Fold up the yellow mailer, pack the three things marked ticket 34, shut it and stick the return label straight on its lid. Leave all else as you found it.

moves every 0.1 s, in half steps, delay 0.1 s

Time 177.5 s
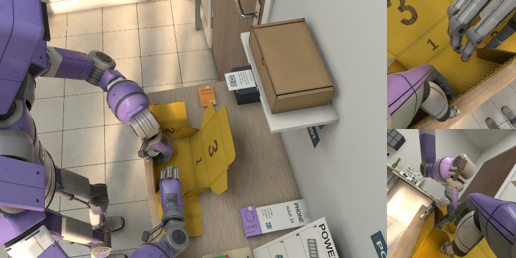C561 R474786366495574567494433574045t515517625i521576625m504577625r487576621e438733269 L461797389454589495412454491011t515469625i520443623m504443622r488443621e418751451

R492500512500486500500
R499500502499498502500
R506500494499510502500
R515500482500522500500
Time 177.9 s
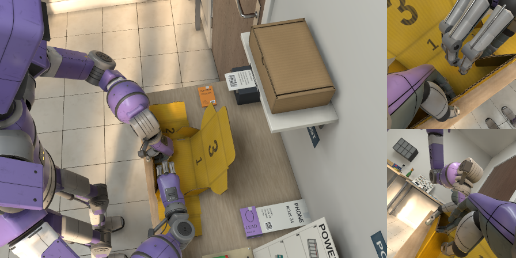C561 R472786369487574566486433573044t515517624i521576625m504577625r487576621e442733272 L461797389454589495412454491011t515469625i520443623m504443622r488443621e418751451

R519500475500532500500
R520500467500538500500t501500501
R514502465500540500500
R509502463500540500500
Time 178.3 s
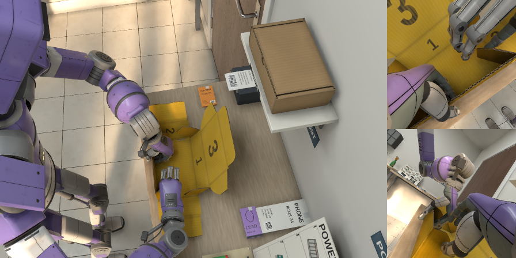C561 R475786364500574567500433574044t514518624i521576625m504577625r487576621e435732267 L461797389454589495412454491011t515469625i520443623m504443622r488443621e418751451

R504502463500540500500
R498500461500542500500
R491502459502540501500t500496500i500503500m500503500r500504500
R480508440505538504500t500494500i500505500m500505500r500506500
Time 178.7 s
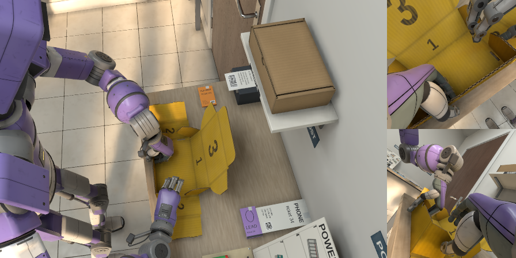C561 R477786357519575564522433571044t515518625i521576625m504577625r487576621e423732259 L461797389454589495412454491011t515469625i520443623m504443622r488443621e418751451

R470516422509534505500i500505500
R459520404510528508500
R458518401508518507500
R461508417502500501500
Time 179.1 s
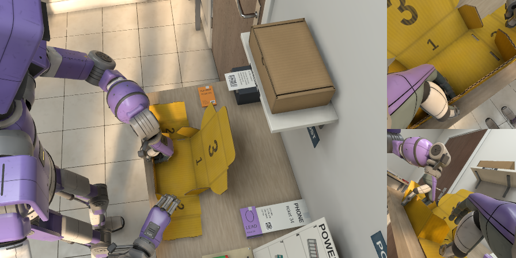C561 R472788342531573561540431561054t515512625i521581625m504581625r487582621e405732253 L461797389454589495412454491011t515469625i520443623m504443622r488443621e418751451

R467498449494484494500t500497500i500503500m500503500r500503500
R477494481492486491500t500494500i500506500m500506500r500506500
R488498511495498490500
R495502532501518490500
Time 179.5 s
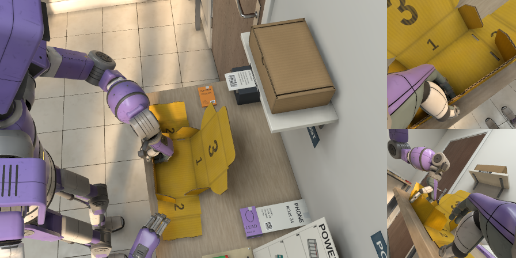C561 R465789330531573561536432564060t515510625i521584626m504584625r487585621e402723249 L461797389454589495412454491011t515469625i520443623m504443622r488443621e418751451

R502506543506530494500
R503510546508536494500
R505510540508534494500
R504508527505526498500
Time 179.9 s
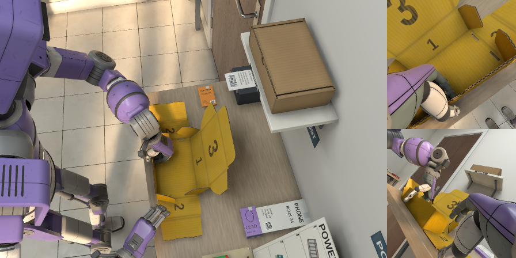C561 R465789337544569557542428555066t515507625i521587625m504587625r487588621e390734254 L461797389454589495412454491011t515469625i520443623m504443622r488443621e418751451

R503504516503516499500
R502502507
hold
hold
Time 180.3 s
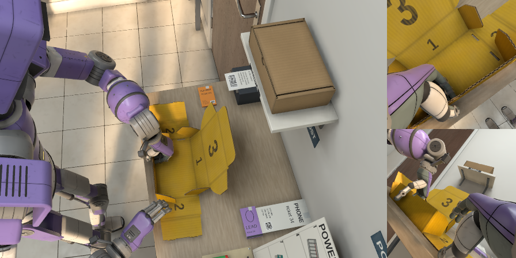C561 R466790341553567552548426547066t515506625i521587625m504587625r487588621e381742261 L461797389454589495412454491011t515469625i520443623m504443622r488443621e418751451

L493506502500498506500
L492500504
L496492505498498512500
L502484505498498518500r500499500e518488498
L509474503498498525500e531482489
